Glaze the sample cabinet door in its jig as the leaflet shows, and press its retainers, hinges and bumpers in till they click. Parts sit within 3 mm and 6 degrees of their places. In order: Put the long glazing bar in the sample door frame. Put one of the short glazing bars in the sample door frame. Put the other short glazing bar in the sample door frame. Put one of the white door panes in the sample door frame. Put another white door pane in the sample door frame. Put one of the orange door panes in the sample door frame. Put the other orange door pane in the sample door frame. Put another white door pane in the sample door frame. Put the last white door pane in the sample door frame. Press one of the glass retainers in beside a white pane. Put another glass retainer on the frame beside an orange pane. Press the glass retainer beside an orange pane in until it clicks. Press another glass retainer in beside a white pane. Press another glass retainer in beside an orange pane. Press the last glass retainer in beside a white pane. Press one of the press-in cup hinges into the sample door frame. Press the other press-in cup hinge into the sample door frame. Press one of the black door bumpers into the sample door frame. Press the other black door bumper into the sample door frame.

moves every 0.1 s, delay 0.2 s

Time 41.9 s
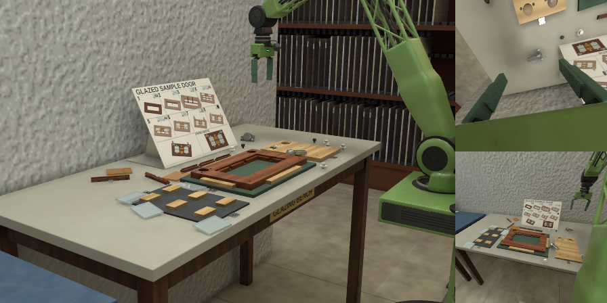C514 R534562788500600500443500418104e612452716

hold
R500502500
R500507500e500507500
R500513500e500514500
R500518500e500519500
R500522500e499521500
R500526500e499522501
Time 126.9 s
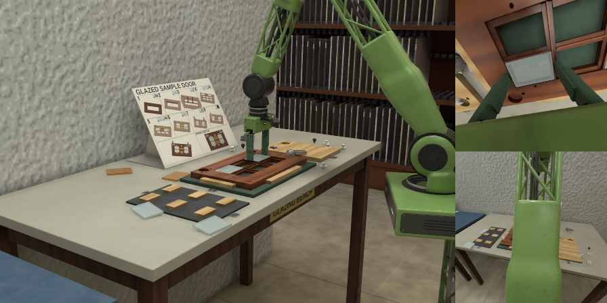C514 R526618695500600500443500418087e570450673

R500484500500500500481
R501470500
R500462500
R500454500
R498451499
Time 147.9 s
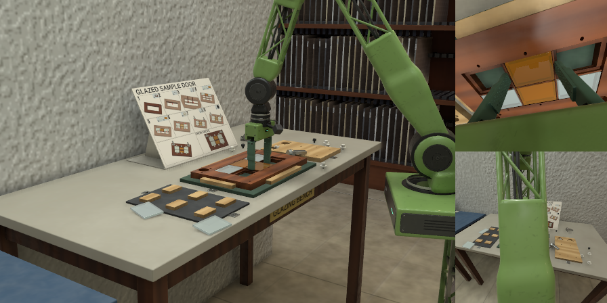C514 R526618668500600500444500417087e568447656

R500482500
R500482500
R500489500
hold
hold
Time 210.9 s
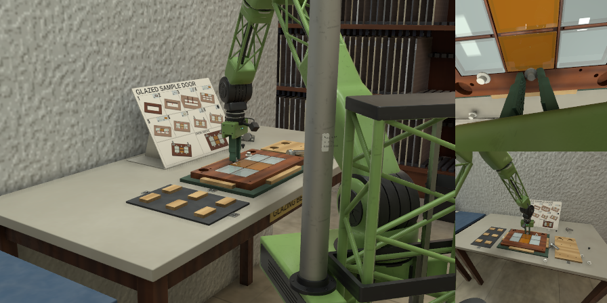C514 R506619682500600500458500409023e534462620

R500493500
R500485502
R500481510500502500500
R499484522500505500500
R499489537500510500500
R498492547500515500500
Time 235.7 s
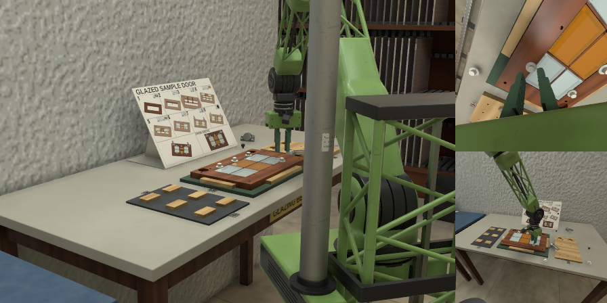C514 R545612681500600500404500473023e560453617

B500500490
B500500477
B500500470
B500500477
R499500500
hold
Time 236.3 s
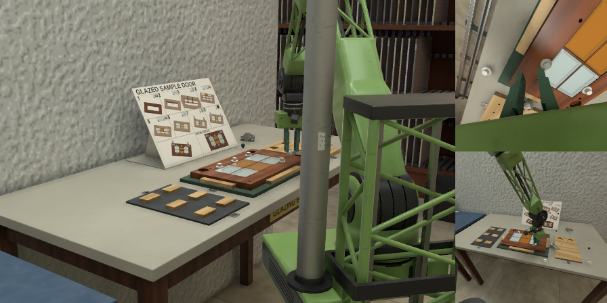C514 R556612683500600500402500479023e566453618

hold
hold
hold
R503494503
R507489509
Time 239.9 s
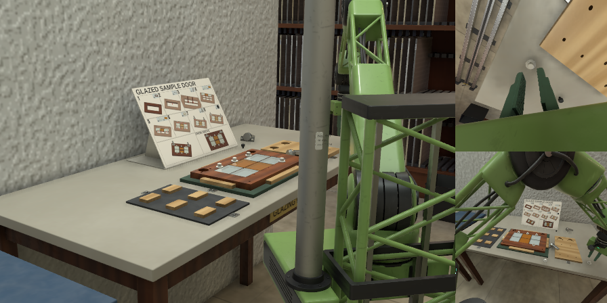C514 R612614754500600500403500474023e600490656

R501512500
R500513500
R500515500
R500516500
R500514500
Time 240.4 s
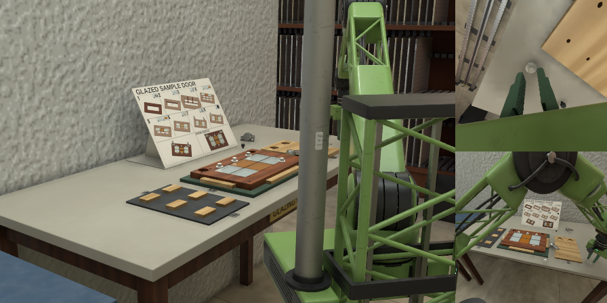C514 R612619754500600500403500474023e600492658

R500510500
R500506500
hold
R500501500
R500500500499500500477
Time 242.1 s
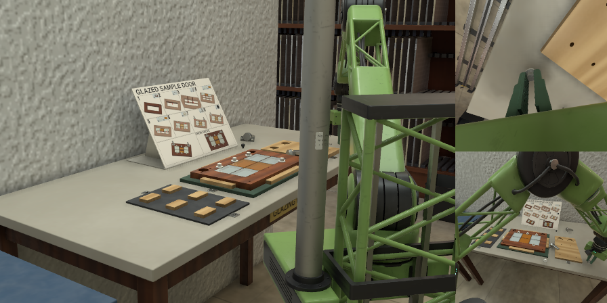C514 R611622753500600500403500474012e600493659

R469483464
R467487462
R467489461
R466491461
R466492461
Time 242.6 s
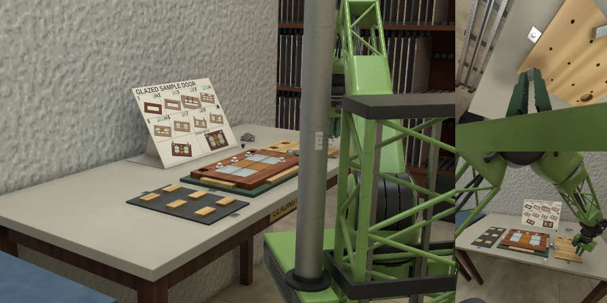C514 R597613736500600500403500474012e591477646

R466494461
R466495461
R466496461
R465497461500499500500
R466498461
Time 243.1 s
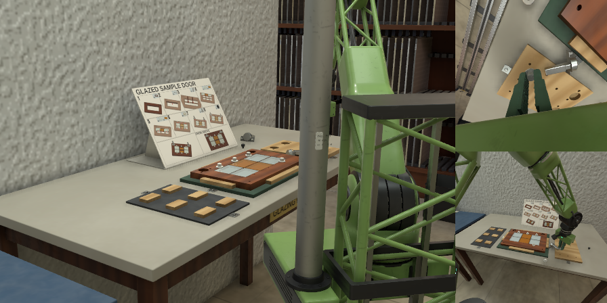C514 R579609715500600500403500474012e580464633

R466499460499500500500
R466499460
R466501461
R466501461
R466503461
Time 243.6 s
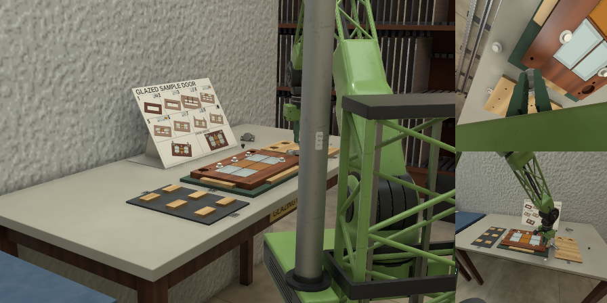C514 R560608693500600500404500474012e569455621

R466505461
R467507462
R471508468
R478509474
R485510482
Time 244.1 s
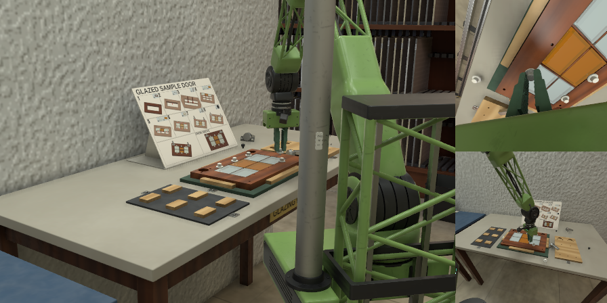C514 R541610672500600500403500474012e558450611

R490509489
R495507494
R498505498
hold
hold
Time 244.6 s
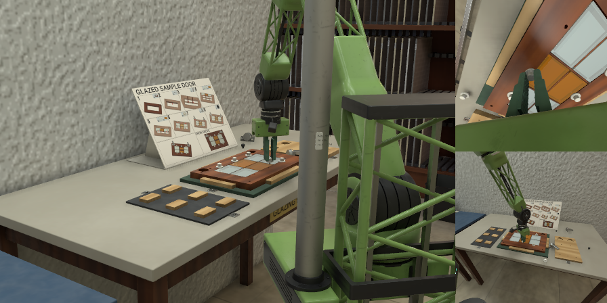C514 R534615663500600500403500474012e552450610

hold
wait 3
R500501500
R499502500
R498503500
R499504500
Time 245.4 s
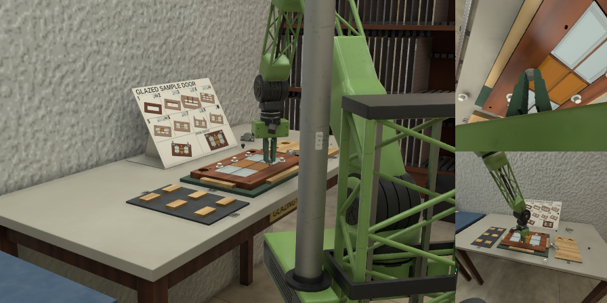C514 R533616663500600499404500474012e551451611

R500505500
R500505500
R500505500
R500505500
R500503500
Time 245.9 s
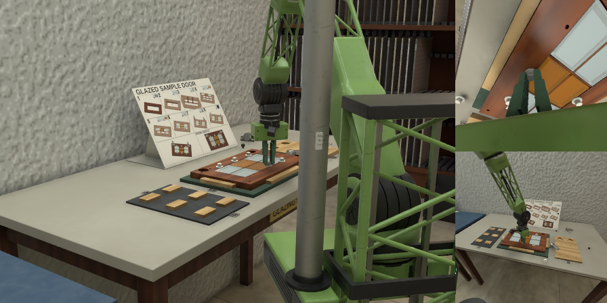C514 R533618663500600499404500474012e551452612

R500501500
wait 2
R500503500
R500504500
R500506500
R500507500
R500508500
R500508500
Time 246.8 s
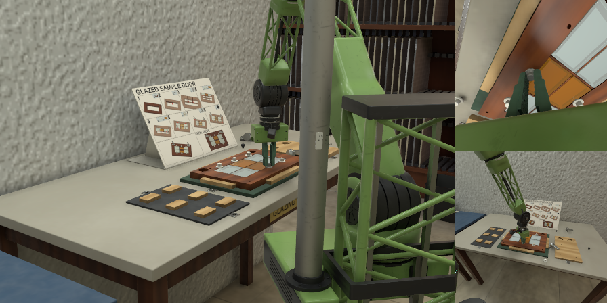C514 R533619663500600500404500474012e550453614

hold
hold
R500505500
R500503500
R500500500
R500499500
R500498500
hold
hold
R500500500
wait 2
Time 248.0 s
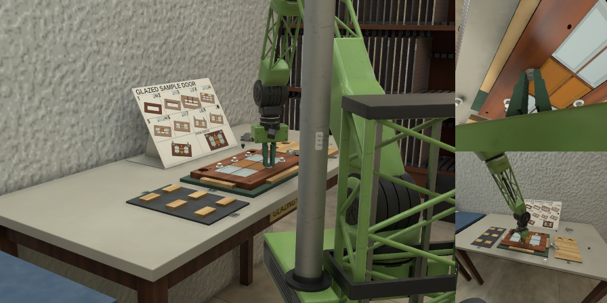C514 R533619663500600500404500474012e550453613

hold
R501500500500500500512
hold
hold
hold
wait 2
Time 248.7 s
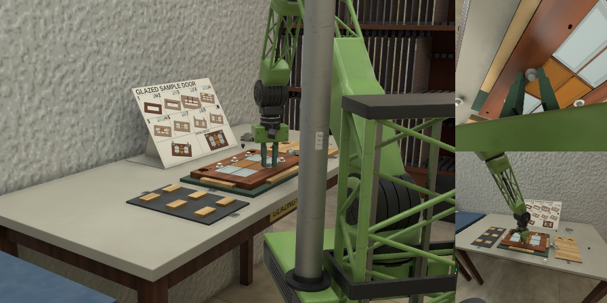C514 R533619663500600500403500474024e550453614

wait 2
R499491500
R500483500
R507481503
R516485509
R528488515
R537491518
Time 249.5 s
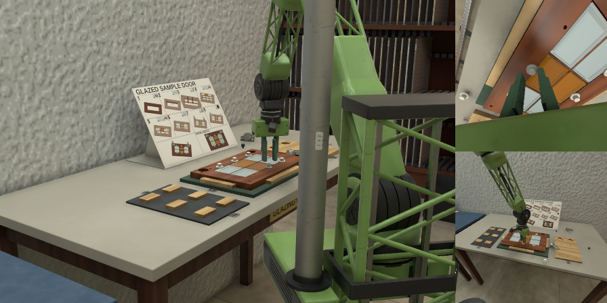C514 R534614663500600500404500474024e552450609

R541496521
R541499521
R541500521
R541501520
R541503521
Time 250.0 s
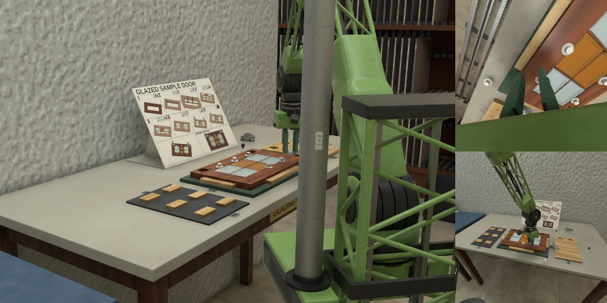C514 R553610673499600499403499474024e565449612

R540505520
R535505517
R528505514
R520505510
R514505508
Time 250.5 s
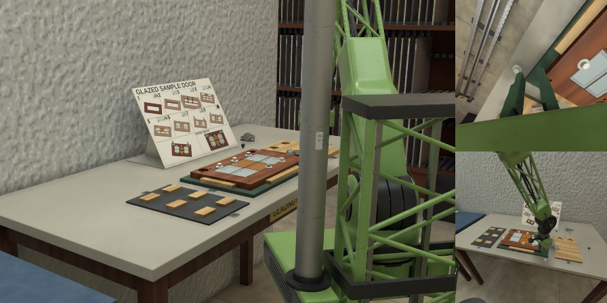C514 R575612684499600499404499474024e578453619

R507504504
R503503502
hold
hold
hold
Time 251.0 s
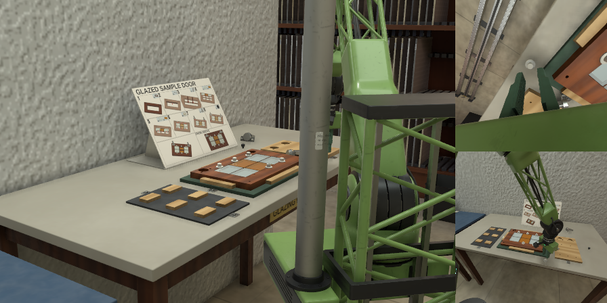C514 R581614687500600499404500474024e582455622

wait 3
R500504500
R501509500
R501512500
R501513500
R500515500
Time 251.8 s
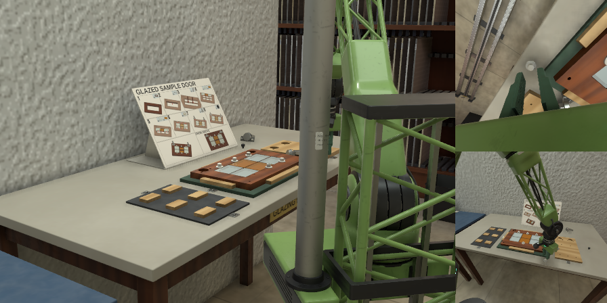C514 R582616687500600499404500474024e582456623

R500516500
R500513500
R500510500
R500507500
hold
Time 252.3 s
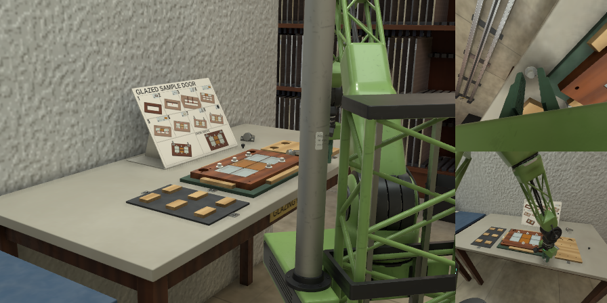C514 R582624687500600500404500474024e582460629

R500501500
R500500500501500500476
hold
hold
hold
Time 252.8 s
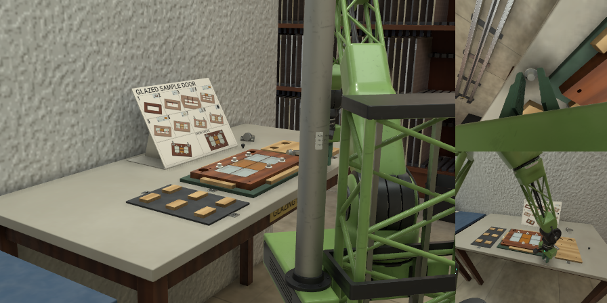C514 R582625687500600500404500474022e582461630

hold
hold
hold
hold
R497494498
R493488495
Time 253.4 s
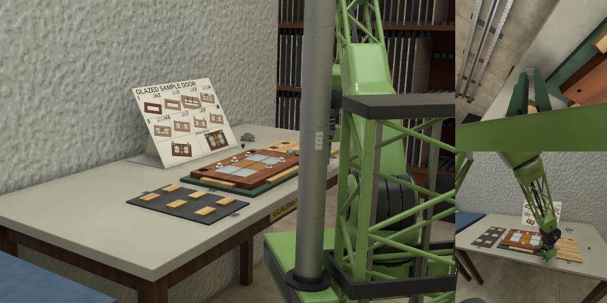C514 R582625687500600500404500474012e582461630

R483484488
R474484482
R466486476
R462489473
R460491473
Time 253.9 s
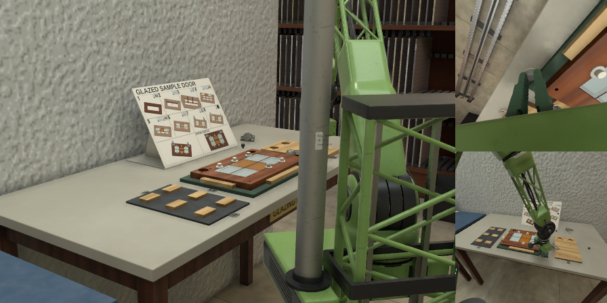C514 R573618681500600501403500474012e578456623

R460493472
R460495472
R459496471
R459497472
R460498472
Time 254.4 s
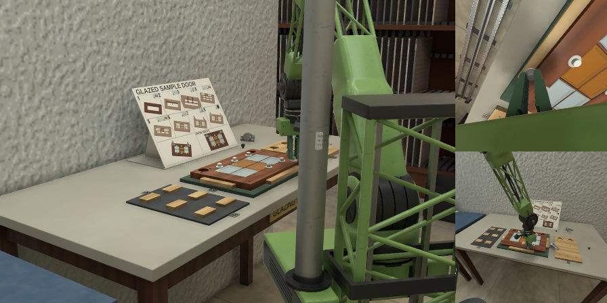C514 R551614666500600501403500474012e564450612

R460500472
R460500472
R465501476
R472502480
R480503486
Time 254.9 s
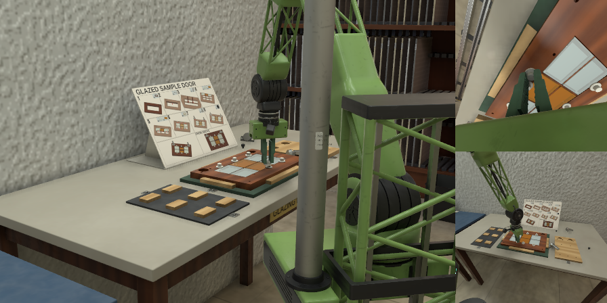C514 R529614651500600501403501474012e550447603

R486503491500499500500
R492503495
R496502497
hold
R500501500
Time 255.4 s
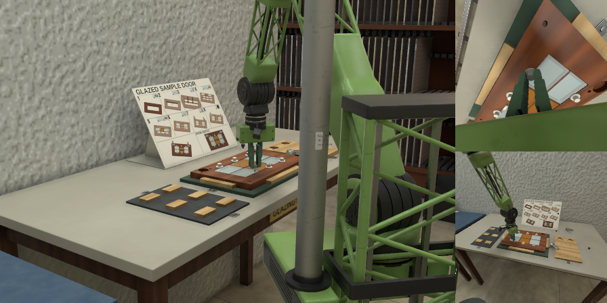C514 R521615645500600501404501473012e543447601

hold
R500500500
hold
hold
hold
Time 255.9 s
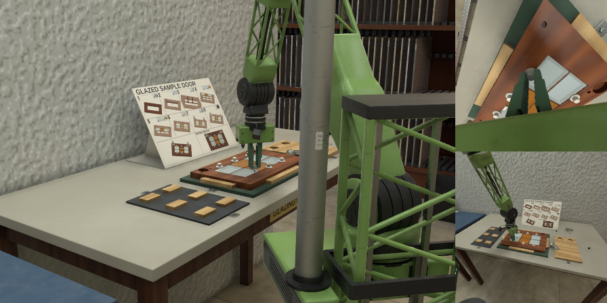C514 R521615645500600501404500473012e542447601

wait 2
R500501500
R500502500
R500503500
R500504500
R500505500
R500505500
R500505500
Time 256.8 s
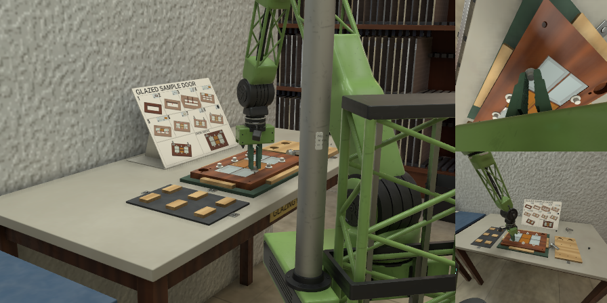C514 R521617645500600501404500473012e542448602

R500505500
R500504500
hold
R500500500
hold
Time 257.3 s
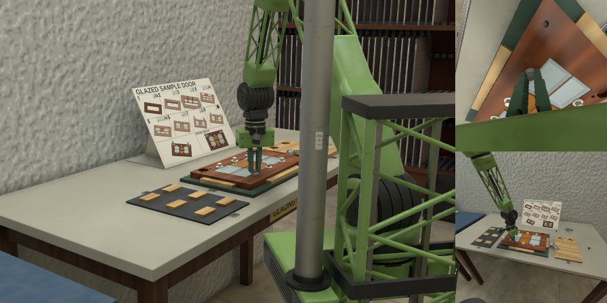C514 R521619645500600501404500473012e541449604

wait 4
R500503500
R500505500
R500507500
R500508500
R500508500
R500509500
hold
hold
R500506500
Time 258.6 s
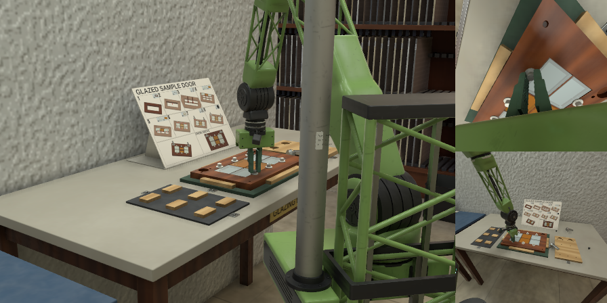C514 R521619645500600501404500473012e541450604

R500503500
R500501500
R500499500
hold
hold
R500500500
hold
hold
hold
R501500500500500500512
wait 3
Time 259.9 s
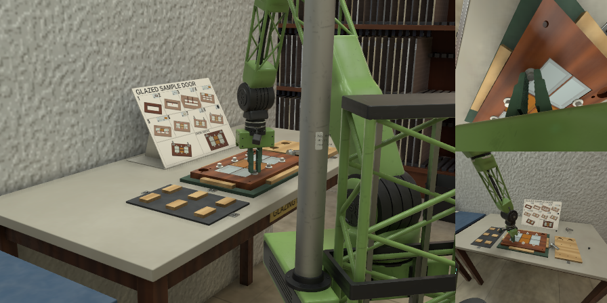C514 R521619645500600501404500473016e541450604

hold
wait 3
R499492500
R500484502500500500505
R506482509501499501500
R513486519501498501500
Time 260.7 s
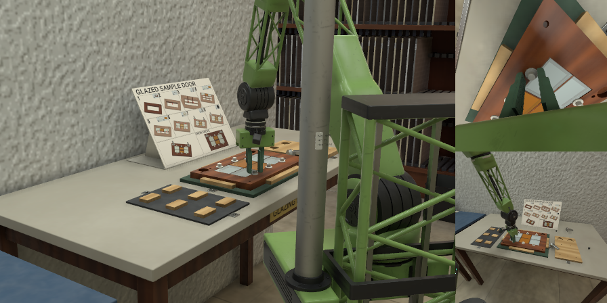C514 R521618645500600501404500473024e541449603

R520490529498492502500
R523493535496486503500
R524497536496484503500
R522497532496483504500
R520499530496483505500
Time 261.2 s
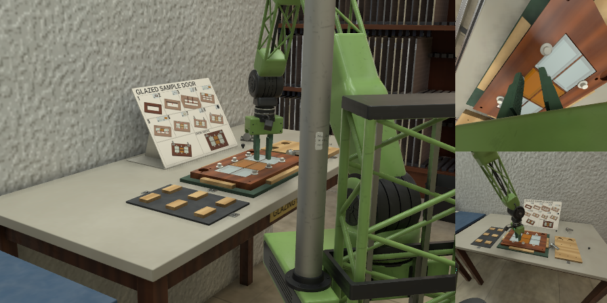C514 R528611657497600498408496462029e551447604

R518500528497483506500
R517500526498483507500
R517500524498484507500
R515501524498484508500
R514500523499484509500
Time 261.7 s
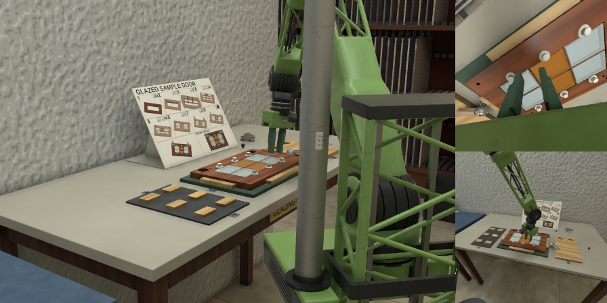C514 R539610673489599490425485435029e561452615

R514501523500485509500
R514500522501485509500
R513500522501485510500
R513501522502485511500
R512501522503486511500
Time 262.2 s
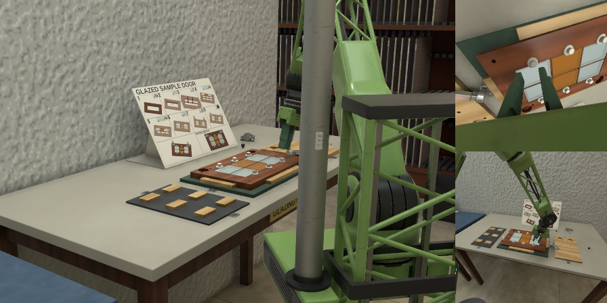C514 R547610685477596483451473417029e570458625

R512500521504486511500
R513501522504486511500
R513501522505487511500
R512502522506488511500
R512500521506488511500
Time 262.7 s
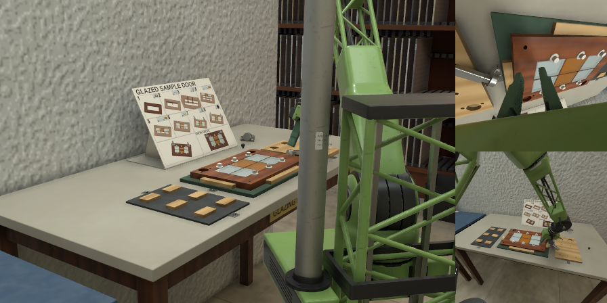C514 R554610697463591480482471406029e579465634

R513501522507488511500
R513502523508488511500
R513502523509488511500
R513503523509489511500
R512502520508491509500
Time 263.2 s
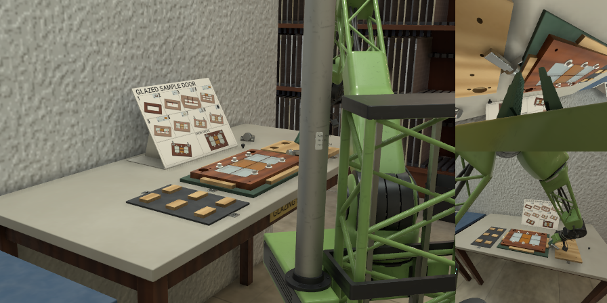C514 R561611709450584480509483402029e589473643

R510503517506493508500
R507502513505495506500
R505503509504497504500
R502502505502498502500
R501502502501499501500
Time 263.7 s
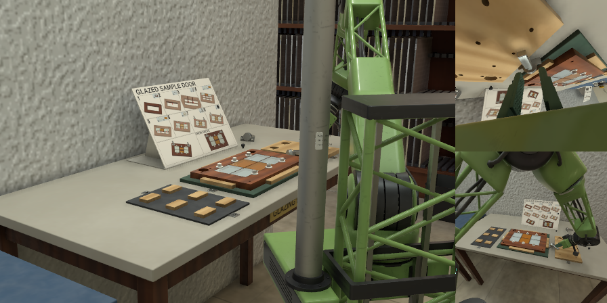C514 R567612719440578482527498404029e596481650

hold
R500500500
hold
hold
hold
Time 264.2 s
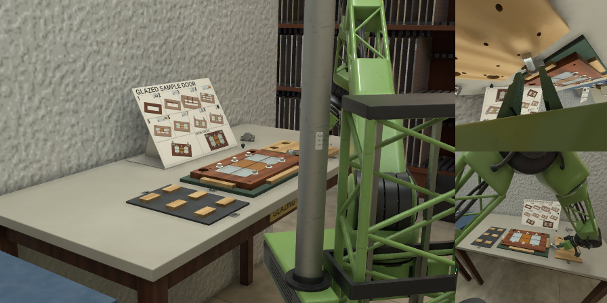C514 R568613721438577483529501404029e597482651

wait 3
R498503499
R496506498500500499500
R494509498
R492510497500500499500
R491512497500500499500
R491512498
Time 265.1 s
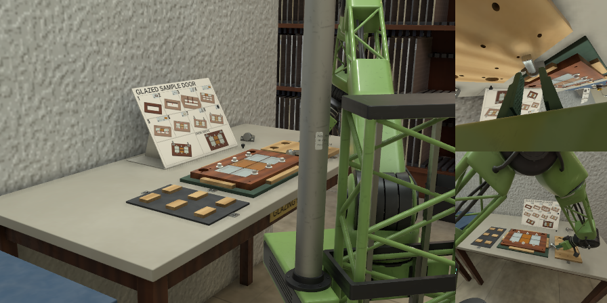C514 R566615720439577483529501404029e596483651

R493510498
R494508498
R496504499
R498503500
hold
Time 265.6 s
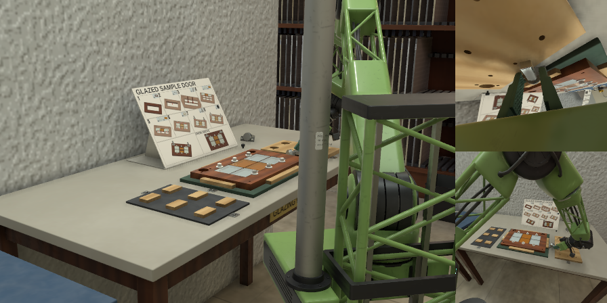C514 R562621719440578483529501404029e593485653

R500500500500500500478
hold
hold
hold
hold
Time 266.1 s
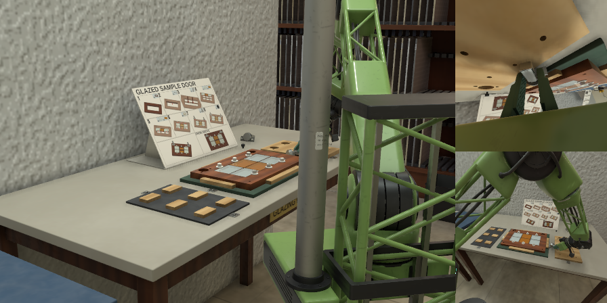C514 R561621719440578483529501404018e593485654

hold
hold
hold
R500492500
R500484500
R500476499500501498500
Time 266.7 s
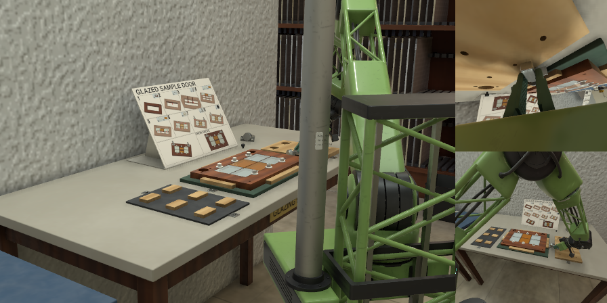C514 R561621719440578483529501404017e593485654

R501475500499502496500
R502481501497504492500
R503491502496507487500
R502496503496508485500
R503495504496508484500
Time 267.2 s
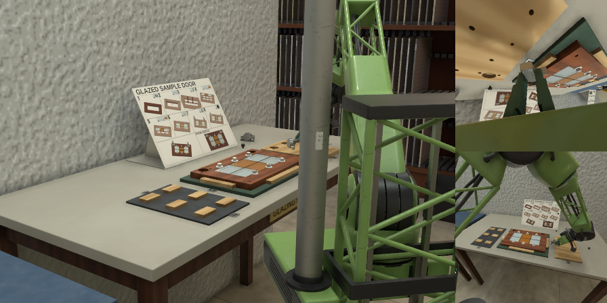C514 R562611719446583483524496403017e591478647

R503498505495508484500
R502499505495508485500
R503500505496508485500
R503500505496508484500
R503501504495508484500
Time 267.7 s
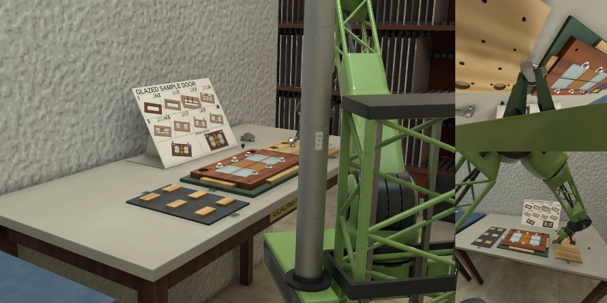C514 R564609721469593482505483402017e583475645

R502501504495508485500
R502501504496508485500
R503501504496508484500
R503501504495508484500
R503501504495508485500
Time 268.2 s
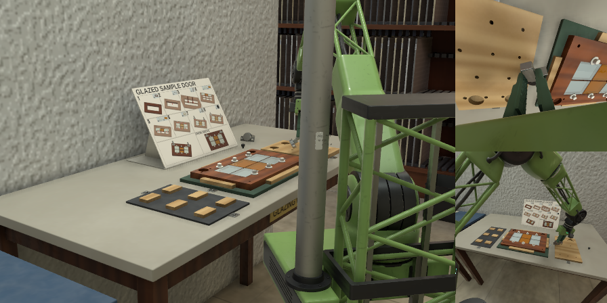C514 R565610724494597477484476404017e575477646

R502501503495508485500
R502501503496508485500
R502501503496508484500
R502501503495508484500
R502502503495508485500
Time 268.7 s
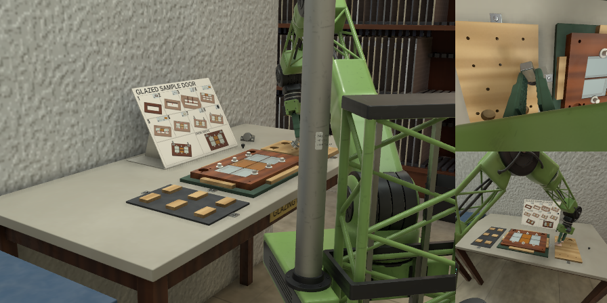C514 R567610726517593468463476410017e568483652

R502501503495508485500
R501500502495508485500
R501502502495508485500
R502502502495508484500
R502502502495508484500
